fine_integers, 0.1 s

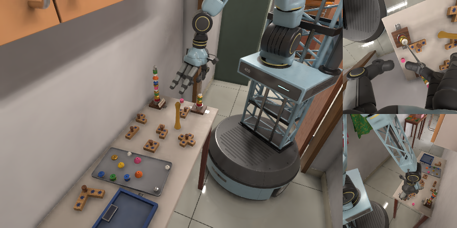R 446 -134 822, 7 2 -100, 98 18 8, 25, tips 0 -26 158, 30 124 157, 0 23 160, -30 121 160. Base. Camera 1022 551 1357, -42 -65 -63, -84 55 -1
44557,-13397,82232,19785,23801,950,2491,0,-2553,15762,3034,12414,15720,0,2268,16000,-3034,12102,16027,0,0,0

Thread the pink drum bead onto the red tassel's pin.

43690,-15826,82323,21749,21951,883,2404,0,-2453,15762,3034,12447,15690,0,2280,15992,-3034,12402,15727,3,0,-2
